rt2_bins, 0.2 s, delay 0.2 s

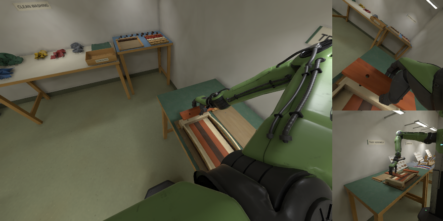R 460 -396 139, 4 -2 -100, 100 -2 4, 53, tips 15 11 125, 24 79 125, 6 80 125, -10 38 58. Base. Head -23 52. Camera 120 -30 703, 57 -24 -78, -39 -92 0

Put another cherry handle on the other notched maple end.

0 128 128 112 128 128 128 153 128 128 128 128 128 128 128 128 128 128 128 128 128 128 128 128 128
